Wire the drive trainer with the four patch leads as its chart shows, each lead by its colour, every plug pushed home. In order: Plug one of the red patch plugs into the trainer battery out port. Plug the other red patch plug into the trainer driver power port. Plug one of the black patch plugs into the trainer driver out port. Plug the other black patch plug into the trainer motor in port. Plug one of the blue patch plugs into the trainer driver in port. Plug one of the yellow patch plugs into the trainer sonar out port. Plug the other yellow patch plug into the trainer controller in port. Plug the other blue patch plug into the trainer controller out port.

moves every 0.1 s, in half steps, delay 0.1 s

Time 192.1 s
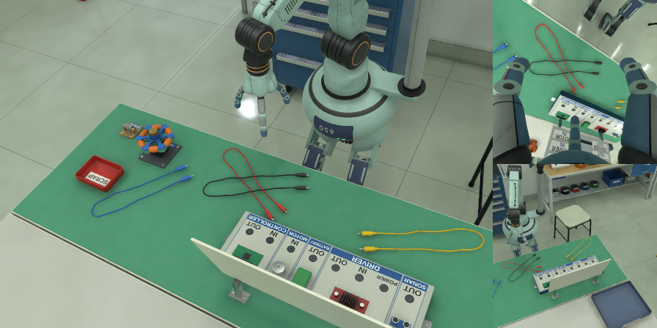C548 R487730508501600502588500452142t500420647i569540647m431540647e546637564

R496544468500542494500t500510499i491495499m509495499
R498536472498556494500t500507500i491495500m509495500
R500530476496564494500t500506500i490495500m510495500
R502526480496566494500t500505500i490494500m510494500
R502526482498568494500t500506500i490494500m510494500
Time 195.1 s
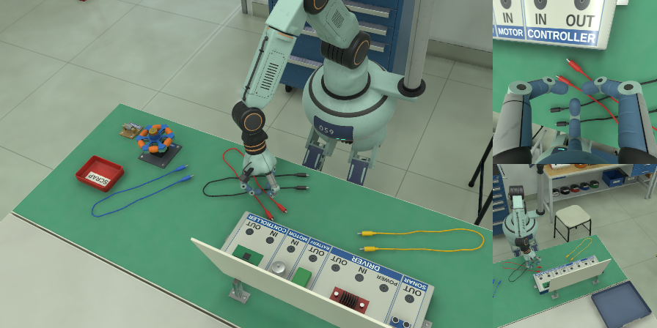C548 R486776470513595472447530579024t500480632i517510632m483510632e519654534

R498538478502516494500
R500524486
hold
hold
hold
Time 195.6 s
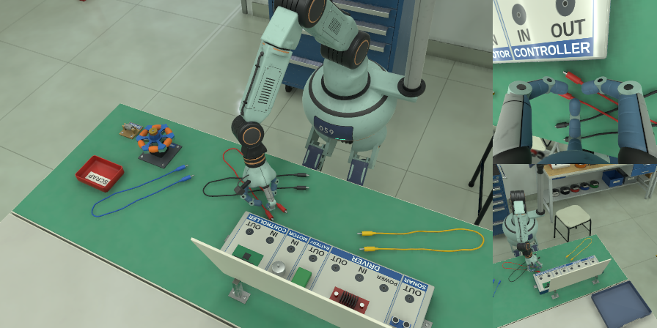C548 R486783467514595472458531585024t500480632i517510632m483510632e516659528

hold
R500518496500498500500
R500534494500496500500
R500538494
R500534498500496500500
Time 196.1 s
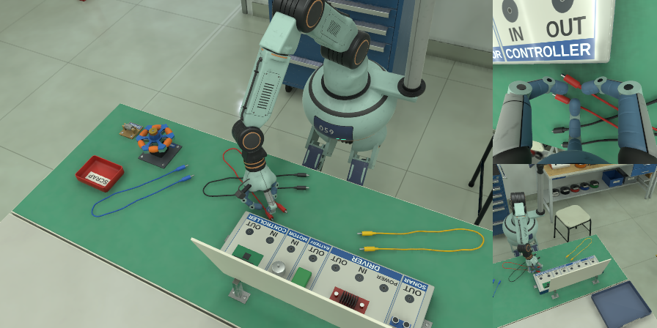C548 R486788466515595472456531584024t500480632i517510632m483510632e514662526

R500526500
R500520500
R500512500
Rt500500502
hold
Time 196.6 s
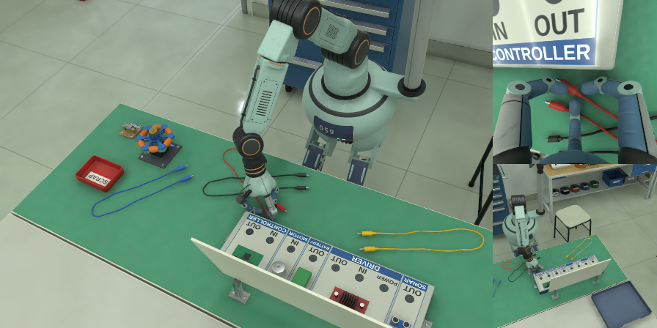C548 R486792465515595472455532583024t500480631i517510632m483510632e512665523

R502510502502500500500t500500503
hold
Rt500500504
hold
Rt500500504
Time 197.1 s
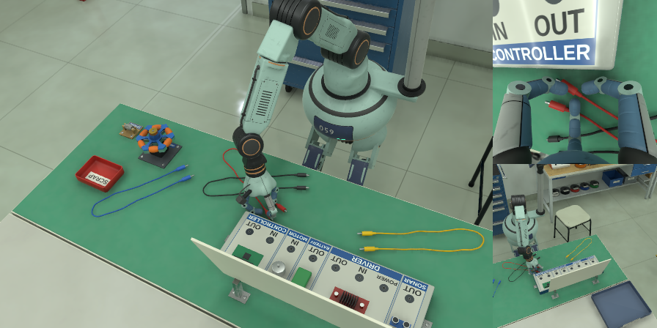C548 R486792465515595472455531583024t500480631i517510632m483510632e512665523

Rt500501503i497498500m503499500
R500512502t500503502i496498500m504498500
R500516502i496498500m504498500
R502516502i496498500m504497500
Rt500502502i496497500m504497500
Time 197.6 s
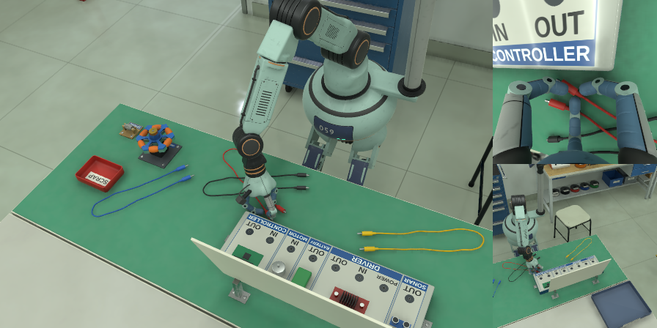C548 R486792465515595472455532583018t500481631i514508633m486508633e512665523

Rt500502502i496497500m504497500
Rt500497502i496497500m505498500
Ri495498500m501500500
Rt500498503i498499499m502500499
R502506500t500501502i495498496m504498497
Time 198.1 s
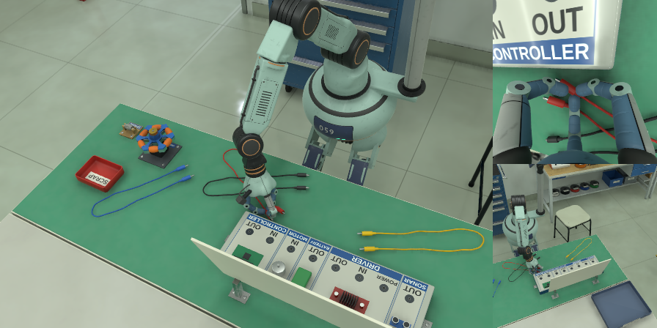C548 R486792466515595472455532583012t500481629i510505633m490505633e512665523

R502496500t500503501i493497494m507497495
R502486500t500504501
R500476500t500504500i492496494m508496495
R500472500
R500472500t500502500i492497496m508497496
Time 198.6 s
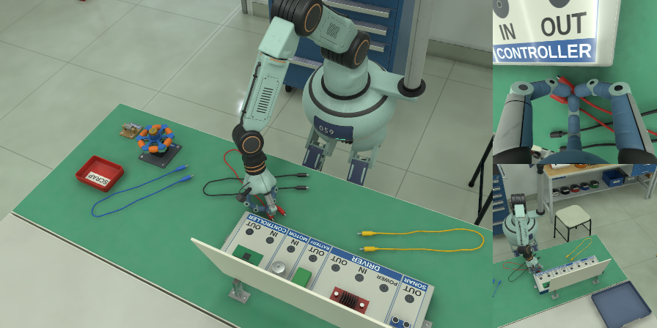C548 R486789466515595473455531584007t500485630i509503632m491503632e513663525

R500482500t500502500i491497495
Rm509497495
Rt500502500
Ri490497494
Rt500502500m510497494
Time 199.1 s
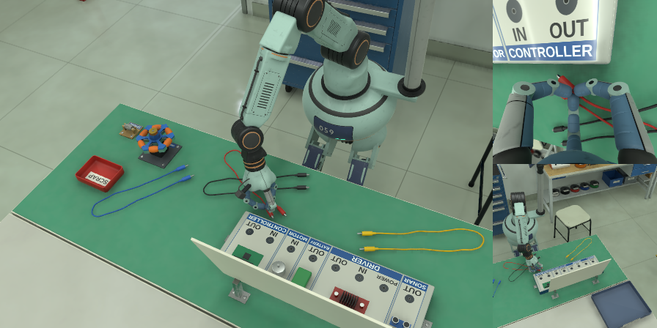C548 R486786466515595473455531584005t500487629i509502633m491502633e514661526

hold
hold
Rt500501501
R500498498t500502500i488497492m512497492
R504480494498498502500t500507496i481493485m519493485
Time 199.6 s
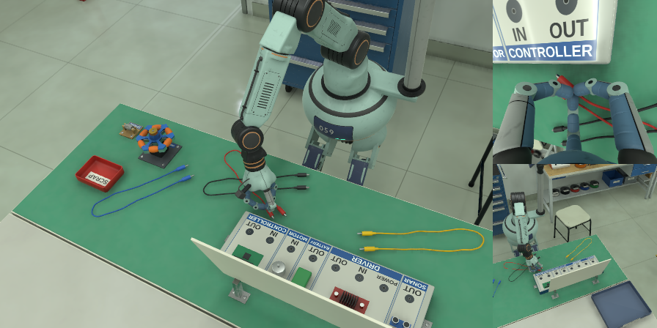C548 R486786466515595473455531584003t500489629i509501633m491501633e514661526

R508458490494494506500t500507496i480492484m520492484
R514446484490482518500t500508496i479492483m520492483
R518444480484468530500t500508495i479492482m521492482
R522450476482456540500t500509495i478491481m522492481
R522462474484450544500t500509494i477491480m523491480
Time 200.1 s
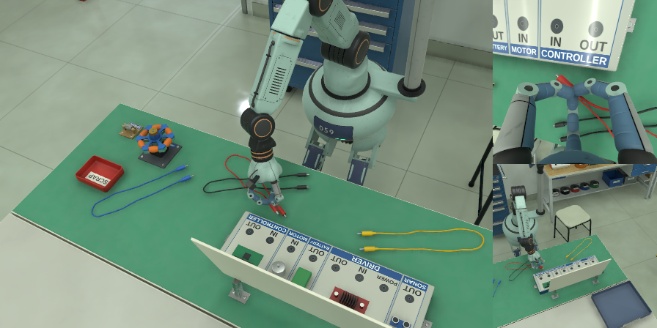C548 R489774461504594465436529571001t500491629i508500633m492500633e521655531

R524472470488448546500t500510493i476491479m523491479
R526478466490448548500t500511493i476490478m524490478
R530484464492446548500t500511492i475490477m525490477
R530488464494448548500t500512492i474489476m526490476
R526494466494456544500t500513491i474489475m526489475
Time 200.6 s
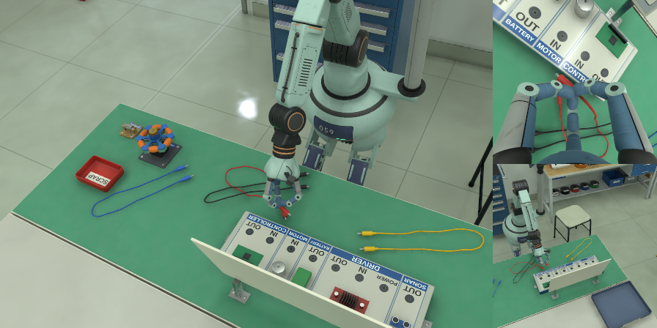C548 R496767452485587452404498527001t500491630i508500634m492500634e531649535

R522496470496462538500t500513490i473489473m527489473
R520498474500468534500t500514489i472488472m528489472
R520498476500470534500i472488471m528488471
R522500472502466538500t500515488i471488470m529488470
R524500468502462542500
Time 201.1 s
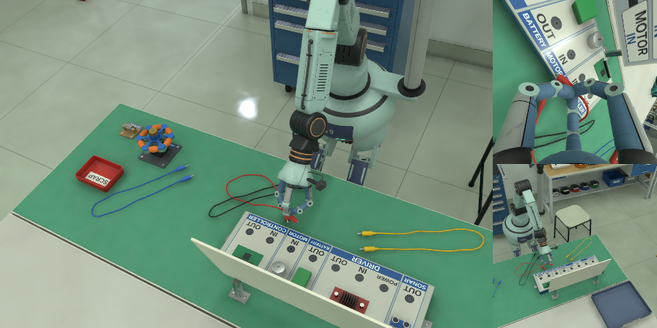C548 R501766444473577443407463494001t500491630i508500635m492500635e534650532

R524502466502460546500i471487469
R526504464504460550500m529488469
R526504464504464552500
R526502464504464552500
R528502460504466552500
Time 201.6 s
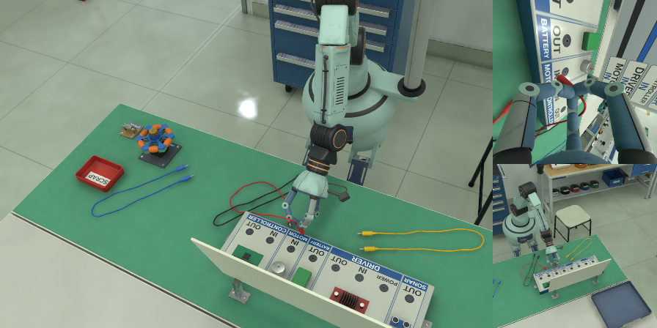C548 R508766434463564433441428464001t500491630i508500635m492500635e537654525

R530502456504472546500
R532502454502478536500
R530502456498484520500
R522502468498492508500
R510500486
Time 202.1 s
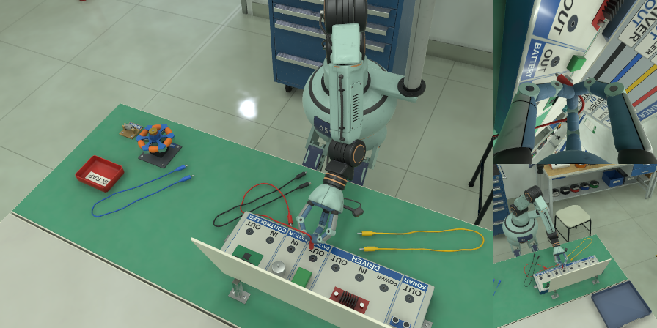C548 R516767422459552425475415454001t500491630i508500635m492500635e541660516

R502498496
R500500500
hold
hold
hold
hold
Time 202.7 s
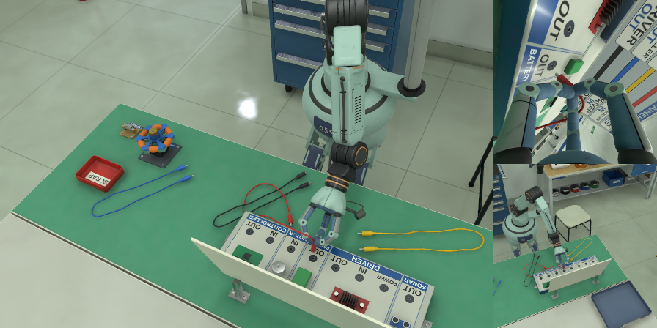C548 R517767421459552425476415454001t500491630i508500635m492500635e542661515

hold
R502506498
R502514494
R502516492
R500516494
R498512494
R494510494
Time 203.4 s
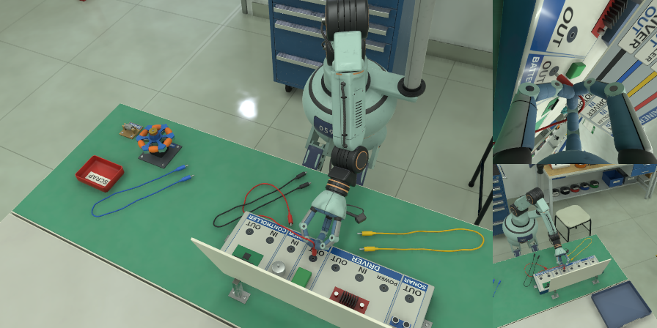C548 R517770420459552425476415454001t500491630i508500635m492500635e542663512

R494506496
R494506498
R496506500
R498508500
R500508500
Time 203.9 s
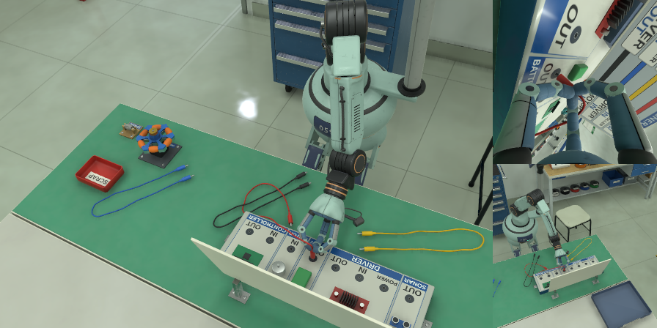C548 R516772419459552425476415454001t500491630i508500635m492500635e541665511

R500510500t500515488
hold
hold
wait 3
R500512500502500500500
R500516500504500498500
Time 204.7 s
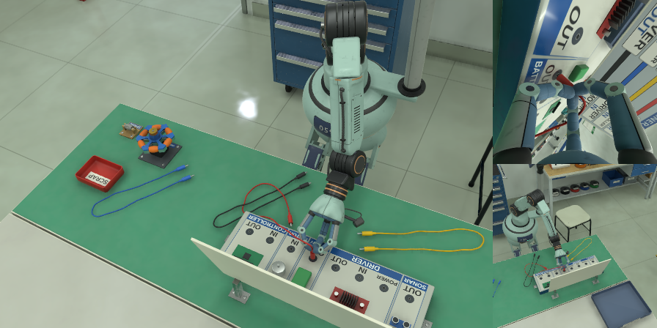C548 R516772419459552425476414454000t500491630i508501635m492500635e541665510

R500522500506500496500t500515488
R500526500506500496500i470486469m530487469
R500526500506500498500
R498526500508500498500
R498528500
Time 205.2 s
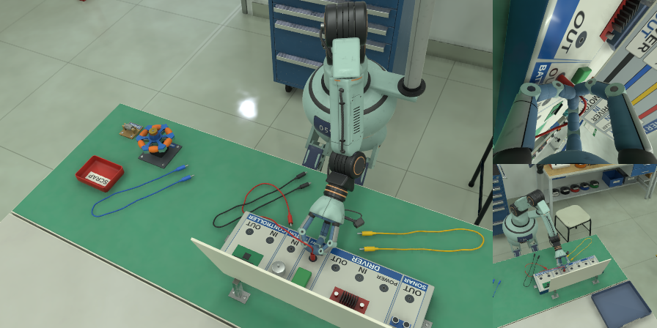C548 R516774419460554426474416452000t500493630i508502635m492502635e541666510

Rm530485468
Ri470484468
R498526498t500514487
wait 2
R496528494506500496500
R496530492508500496500
R496534492
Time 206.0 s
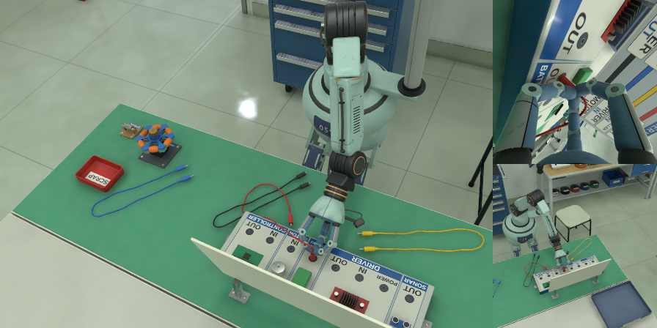C548 R516774419460556427474417451000t500494630i508503635m492503635e541666510

R496540492
Rt500513488
hold
hold
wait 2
R498518496496498502500t500510490i473484473m528485473
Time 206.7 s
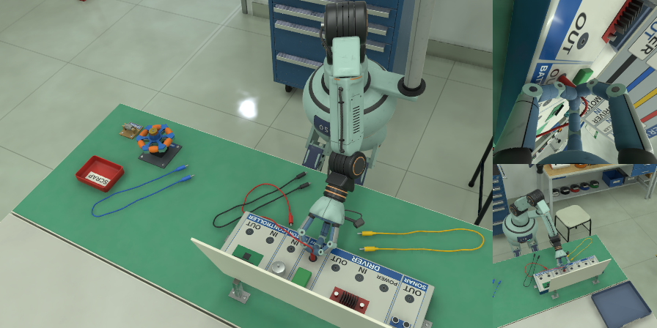C548 R516774419460557428473418450000t500495630i508504635m492504635e541666510

R500502498490498506500t500501497i486492486m515492486
R500498498492500504500t500490501i503502495m498503495
R500498498t500487503i510507498m491508498
R500498500t500486504i511509499m490510499
R500498500t500488504m489509501
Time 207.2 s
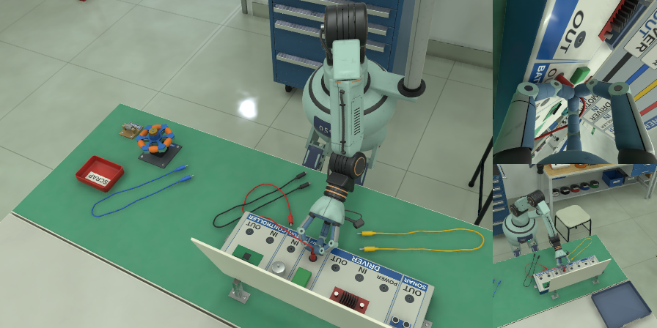C548 R516774419459552425476415454006t500488630i510504631m490504631e541666510

R500496500t500491502i504503501m492506500
R500494502i500501500m494504500
R504492508i499500500
R506490514m498502501
R510486520t500503500m500501501
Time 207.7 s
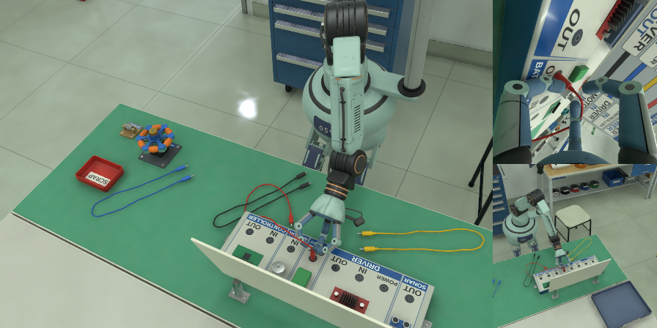C548 R517772420460552425476415454031t500475633i518511632m479512632e542665511

R514484524t500505499m501500501
R516482528m503498500
R516480530m504497500
R510488520m503497500
hold
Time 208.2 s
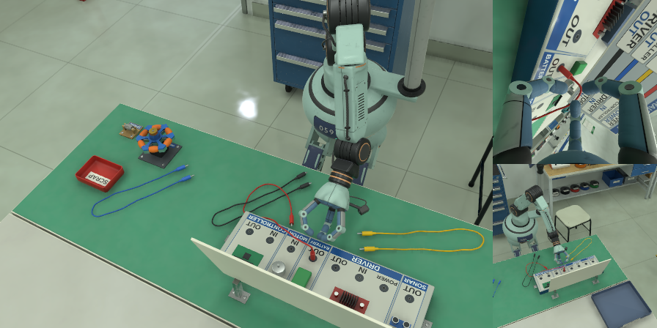C548 R520768427460552425476415454026t500480632i517510632m481512632e543659516

hold
hold
R492498520500502498500
R484496538498506492500
R480496542494516474500
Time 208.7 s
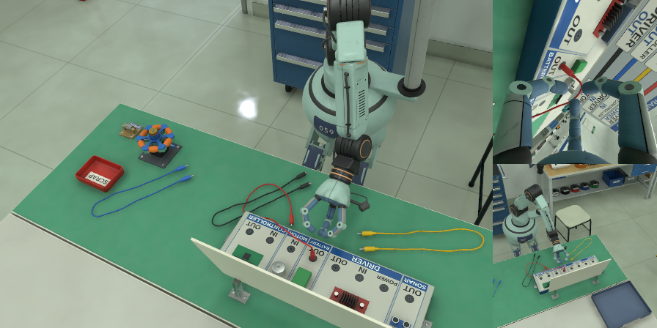C548 R520767429459552425475415454025t500480632i517510632m483510632e543658517

R482498536490524456500
R486496532488532446500
R488496528488534444500
R490498526488538442500
R490498522488540442500
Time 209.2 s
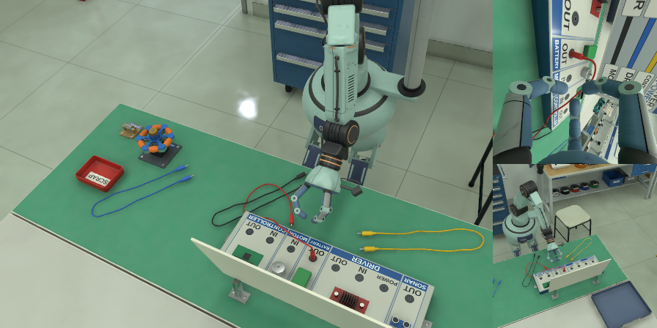C548 R516766439465561429434430472025t500480632i517510632m482510632e540652526

R488500522490542444500
R488502524492542444500
R488502524494544446500
R488504524496548446500
R488506522498548450500
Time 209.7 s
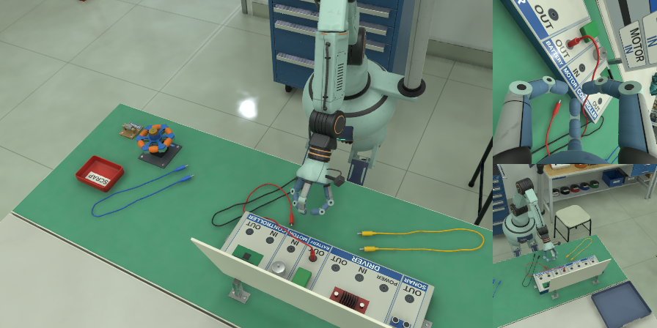C548 R513767446474573436404474509025t500480632i517510632m482510632e538649533

R486510520500550452500
R488514520502552452500
R488516520502552454500
R490514516502542464500
R492512510502532474500
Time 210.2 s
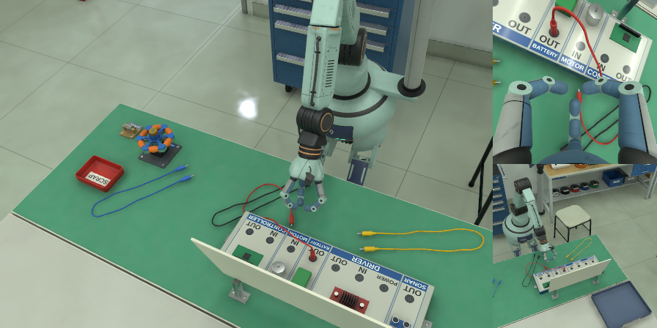C548 R510770452482583448417516554025t500480632i517510632m482510632e536648534

R494510508502526480500
R494508508504524482500
R494508508504526480500
R496510508506526480500
R494514508506532478500
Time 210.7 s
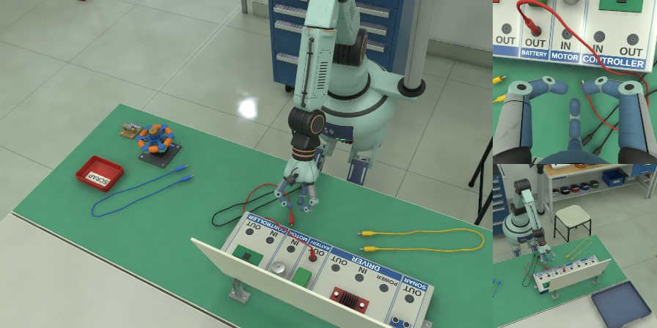C548 R508772455488588454440530574025t500480632i517510632m482510632e534649534

R492518510508540474500
R490520512510546472500
R490522512510546472500
R492526512512542474500
R492528512512538478500
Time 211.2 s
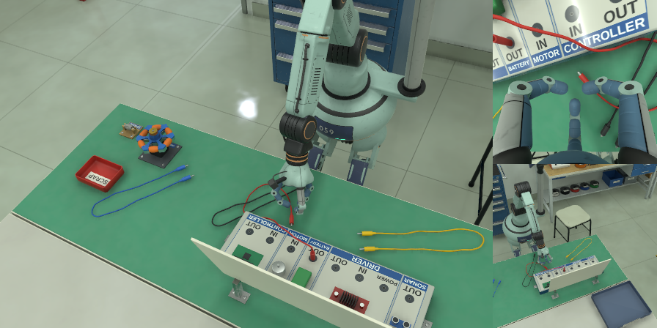C548 R506777458494594465480533592025t500480632i517510632m482510632e531652530

R492532512510528486500
R494532514508516492500
R496522510
R498508504
hold
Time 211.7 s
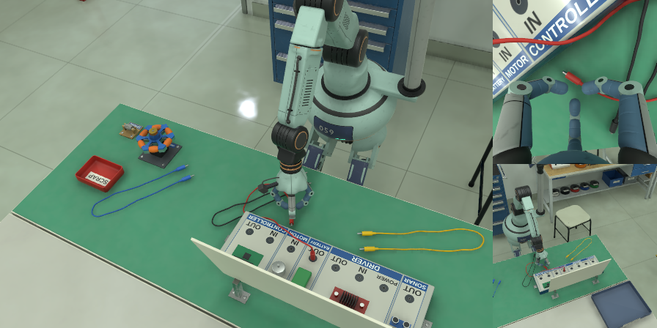C548 R504785461499597474504526596025t500480632i517510632m482510632e527656525

hold
hold
R498514498500502500500
R494528498
R494530498500502500500
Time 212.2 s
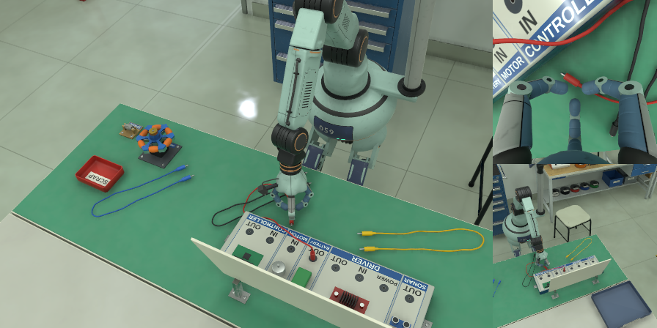C548 R504787461499597474505526596025t500480632i517510632m482510632e527657525

R498524500
R500522500
R500518500
R500514502
Rt500499503
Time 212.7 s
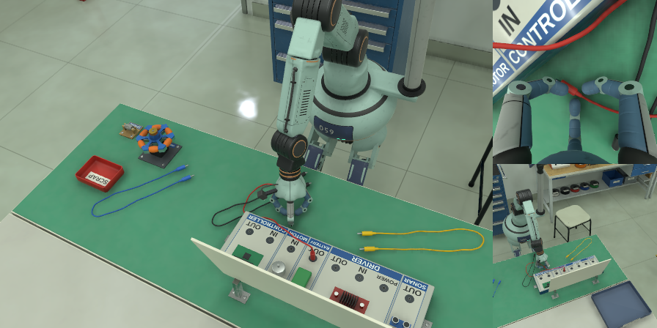C548 R503792461499596473505527596024t500481630i517510632m482510632e525660521

hold
Rt500499504
Rt500499504
Rt500499505
Rt500499505
Rt500499506
Rt500501504i496498500m504498500
R500514502t500502502
R500516502i496497500m504498500
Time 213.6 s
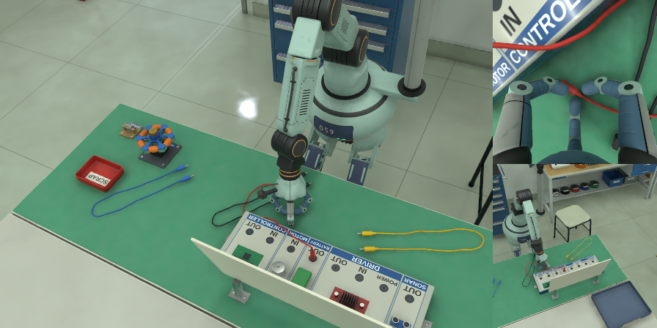C548 R503792461499596473505527596022t500481631i516510632m484509633e525660521

Ri496497500m504497500
R502516504i496497500m504497500
Rt500501503i496498500m504497500
Rt500496503i496498500m505498500
Ri496498500m500500499
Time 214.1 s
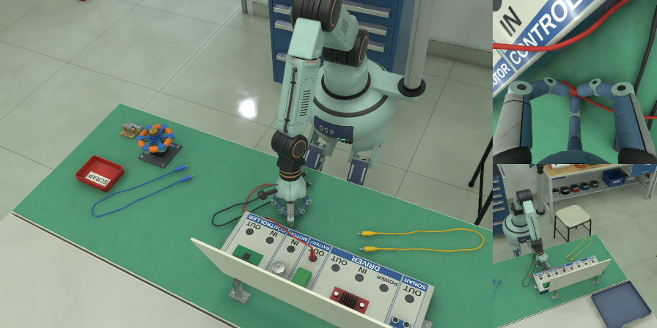C548 R503792460499596473505527596013t500482629i510506632m489506633e525660521

R500512504t500497503i499500500m502499499
R500504502t500500503i497499498m504498497
R500494502t500503501i495497495m507497495
R500484500t500503501
R500478500t500504499i493496495m508496495
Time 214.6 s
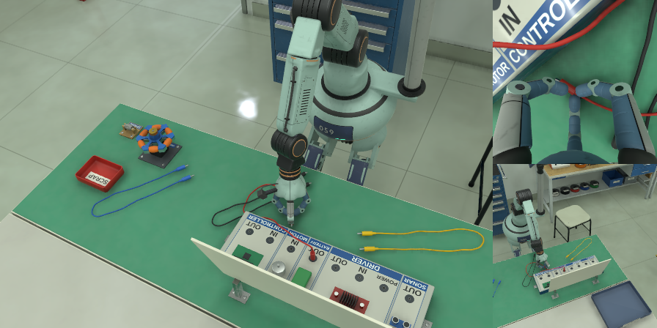C548 R503791461499596474505526596011t500481630i509504632m490505632e525660522

R500474500
R500474500t500503499i492498496m508497496
R500484500i492498496m508497496
R500494500t500502500
Rt500502500m509497495
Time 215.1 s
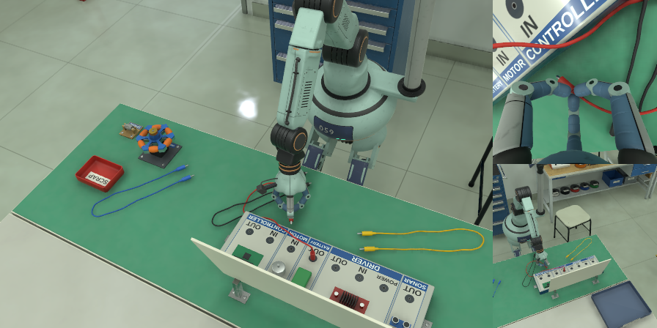C548 R503786461499597474505526596007t500485629i509502632m491503632e527657525

Ri491498495
Rt500502501
hold
Ri490497494m510497494
Rt500502500
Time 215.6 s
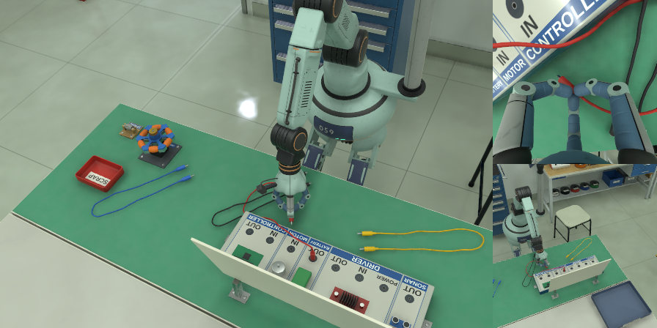C548 R503786461499597474505526596005t500487630i509502633m491503633e527657525

R500496498t500503499i488496492m512495492
R504480494498500502500t500507496i482493486m518492486
R510460490496496504500t500507496i481493485m519492485
R518442482496482508500t500507496i480493484m519492484
R526434472496468514500t500508496i479493483m520492483
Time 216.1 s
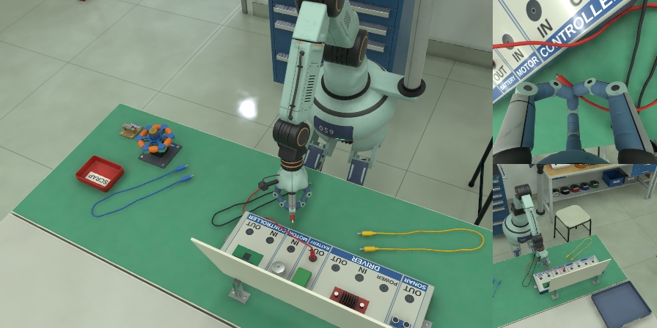C548 R505780459497596472502528596002t500490629i508500633m492501633e529654527

R534442464498454522500i479493482m521492482
R538458460502446526500t500509494i478492481m522492481
R538472460506442528500t500509494i477492480m523491480
R538480460506442528500t500510493i476491479
R540488460506444528500i476491478m524490478
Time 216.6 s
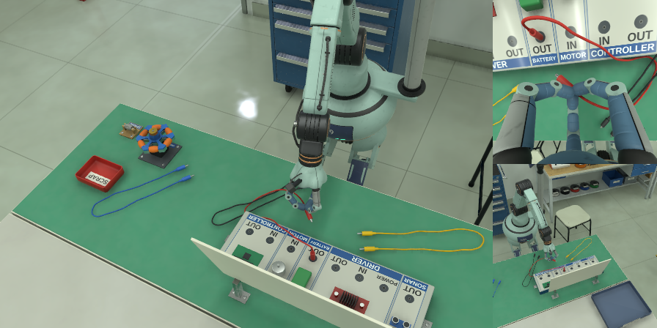C548 R514767449489595470452521585001t500490629i508500634m492500634e536650531

R542492458508444530500t500511492i475490477
R540496458508444532500t500512492i474490476m525490476
R540500460508444534500t500512491i474490475m526489475
R540502460508446536500t500513491i473490474m526489474
R542504460508446536500t500514490i473489473m527489473
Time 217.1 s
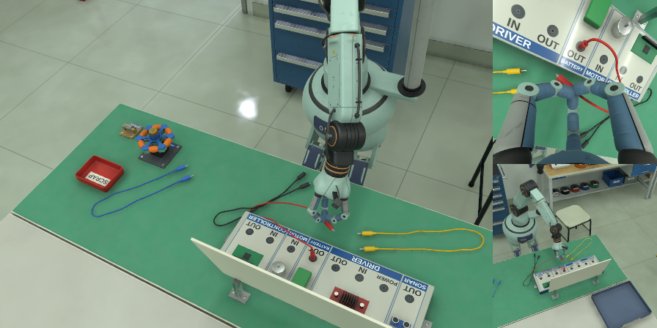C548 R524765438476592469413494549001t500491630i508500634m492500634e542652526

R542502458508446538500i472489472m528488472
R540504458508448538500t500514489i472488471m528488471
R538504458506450538500t500515488i471488470m529487470
R540504458504448540500
R540502458504450540500
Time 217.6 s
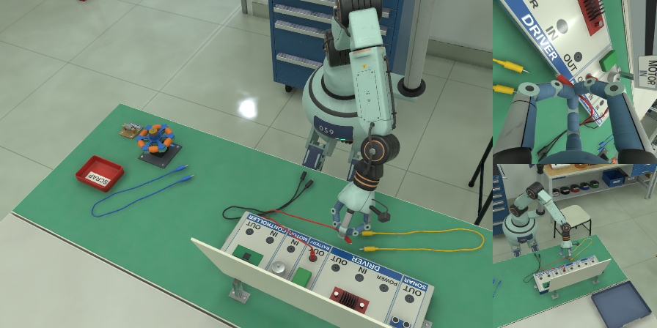C548 R535766426461583459409458501001t500491630i508500635m492500635e549657518

R538502456502450540500i470488469m529487469
R538504456502450542500
R540504454500450544500
R542502452498452542500
R544504448496452542500
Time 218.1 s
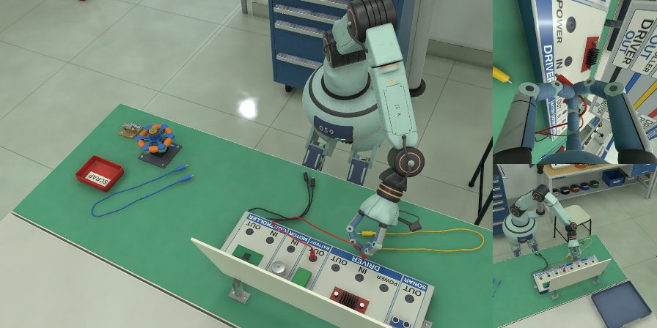C548 R546766413455566440441427464000t500491631i508500635m492500635e557663511

R546506444494458536500
R550510440494468526500
R544514448494480516500
R532518464494490506500
R516512482
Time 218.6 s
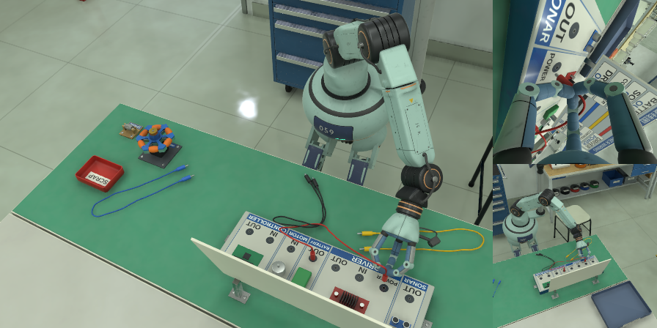C548 R559768398459552425474415455000t500491631i508500635m492500635e563673503

R504504494498498500500
hold
hold
hold
hold
